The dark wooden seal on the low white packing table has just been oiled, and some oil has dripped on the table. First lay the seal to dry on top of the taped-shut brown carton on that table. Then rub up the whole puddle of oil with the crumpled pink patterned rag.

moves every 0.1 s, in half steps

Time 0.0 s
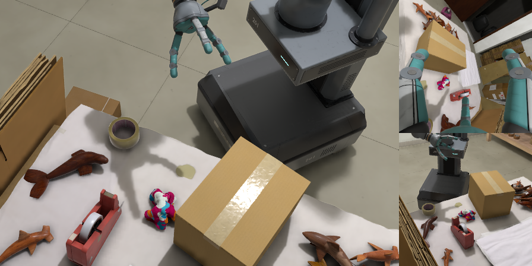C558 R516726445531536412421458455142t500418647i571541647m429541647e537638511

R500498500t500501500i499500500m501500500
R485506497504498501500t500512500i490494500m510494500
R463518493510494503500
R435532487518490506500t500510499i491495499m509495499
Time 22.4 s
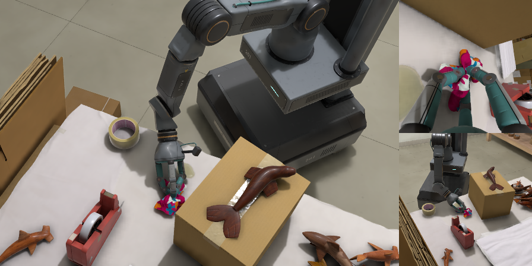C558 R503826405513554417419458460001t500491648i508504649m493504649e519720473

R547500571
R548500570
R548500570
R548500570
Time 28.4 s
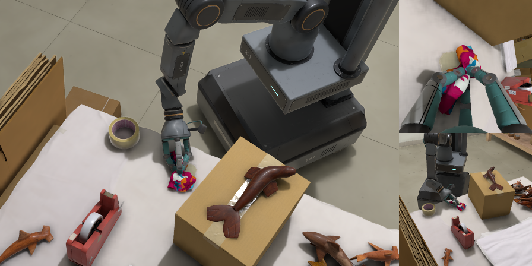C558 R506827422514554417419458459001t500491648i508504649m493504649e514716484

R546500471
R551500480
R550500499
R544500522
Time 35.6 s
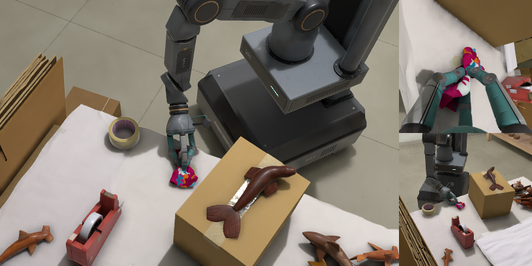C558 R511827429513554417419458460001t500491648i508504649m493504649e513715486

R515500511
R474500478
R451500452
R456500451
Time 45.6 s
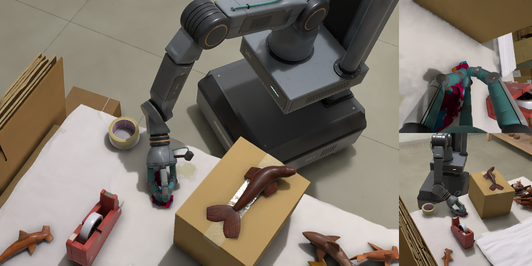C558 R496827400513555417419458459001t500496648i509505648m492507648e518723473

Ri494496499m505495499
Ri493496499m502496498
Ri492495498
Rt500510495i490494494m510491494
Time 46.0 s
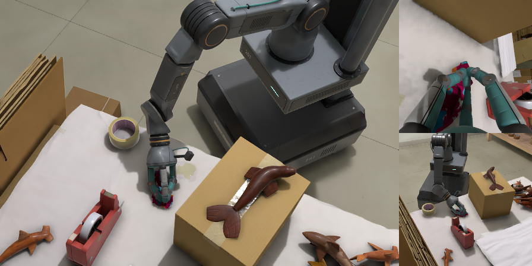C558 R496827400513555417419458459000t500495649i507505650m493507648e518723473

Rt500521487i477486482m523484484
Rt500530478i467480468m532480471
Rt500532476i464479465m534478467
Rt500531476
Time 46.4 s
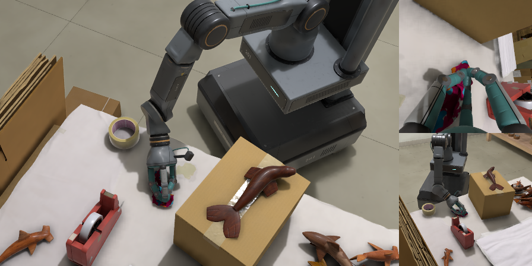C558 R496827400513555417419458459000t500497648i506504648m496506647e518723473

hold
hold
R509500509
R524500528
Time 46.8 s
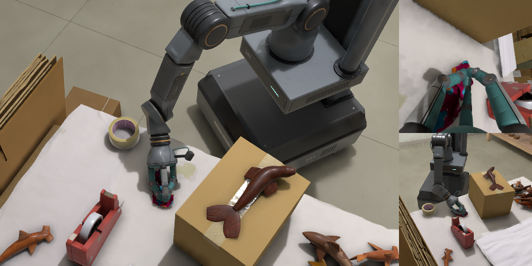C558 R497827400513555417419458459000t500497648i506505648m496506647e518723473

R540500544
R548498552
R552500555
R551500556
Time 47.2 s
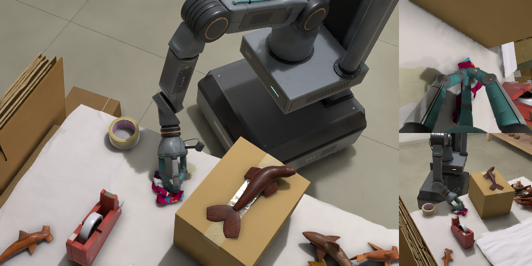C558 R505827409513555417419458459000t500497648i506505648m496506647e518719475

R551500556
R551500556
R556500555
R562502557
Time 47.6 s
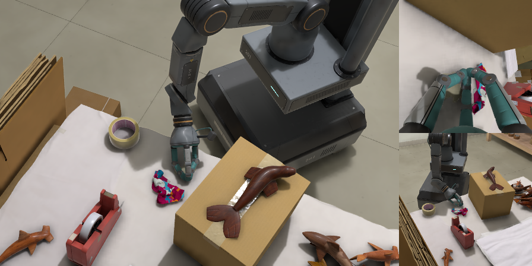C558 R514827419513555417419458459000t500497648i506505648m496506647e517716478

R543502546t500501499i498498499m500497500
R494502518t500499499
R449502488
R423502466500500500500t500502498i495496497m503495498
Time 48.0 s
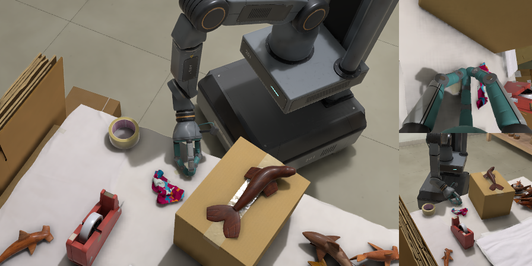C558 R513827422513554417419458459000t500494648i508505649m494506648e516715480

R441502469t500512492i482489488m516489489
R491502496t500517490i477487484m521486485
R540500527t500521486i472484477m526484478
R566500548t500519487i474486479m524485480
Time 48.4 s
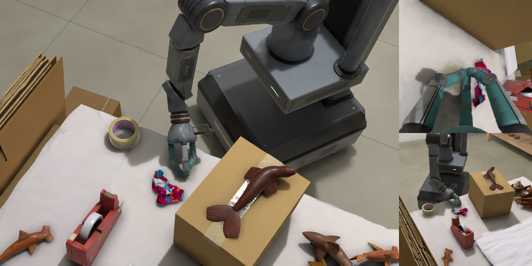C558 R512827422513554417419458460000t500496647i506504648m496505647e516716480

R547500544t500513491i481489486m517489487
R497500518t500509494i485492490m513491491
R449500488t500503497i493497495m505496496
R423502466t500502498i494498497m503498498
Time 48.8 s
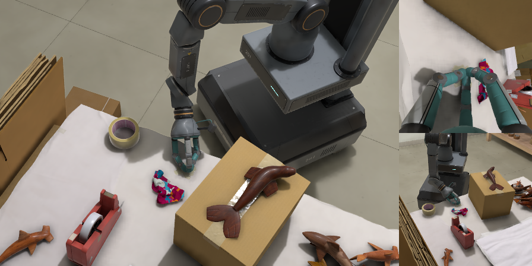C558 R511827424513554417419458459000t500494646i507504647m495505647e515715483

R442502471i494499497
R492502497t500511494i483492489m515491490
R540500527t500520486i472485476m526485477
R566500548t500524482i468483470m530482471
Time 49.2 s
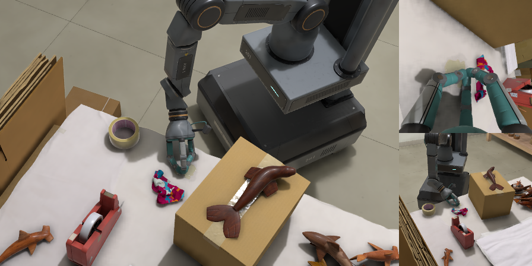C558 R511828424513554417419458459000t500496645i506504647m496505646e514716483

R548498542t500525481i467482468m531481469
R497500515t500525482i467481468m531480470
R449500485
R423500466t500525482i466481468
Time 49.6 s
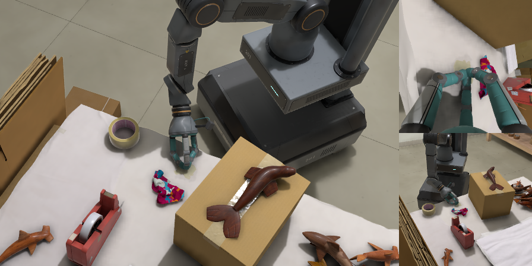C558 R510828427513554417419458459000t500496644i506504646m496505645e513716485

R443500473m531479470
R494502498t500526482
R543502529t500521486i471484475m527482477
R571500549t500520487i472484477m526482478
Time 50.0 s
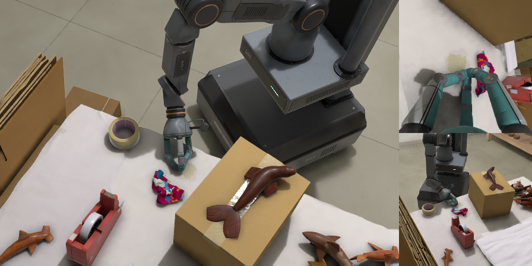C558 R509828427513554417419458460000t500497644i506505647m496506646e513717485

R553500543t500525482i466480468m532478469
R501500516
R455500484
R429500458t500526482i465479468m532478469
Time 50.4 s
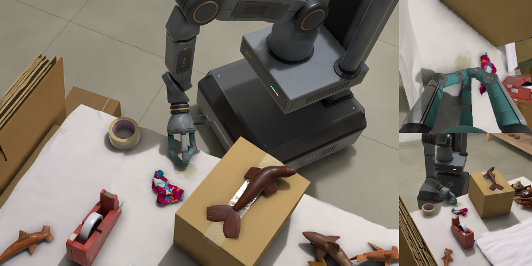C558 R508828429513554417419458460000t500497645i506504647m496506646e512716487

R451500459
R503500482
R552500513i465479467
R580500533t500523483i467481469m530479471
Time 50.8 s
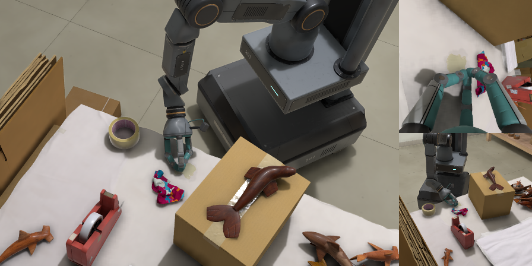C558 R509828426513554417419458460000t500497645i506504647m496506646e513717485

R560500529t500517488i473485478m524483480
R509500501t500511492i481489486m517487487
R460500473t500505497i489494493m509492494
R434502452t500500499i495498497m503497498
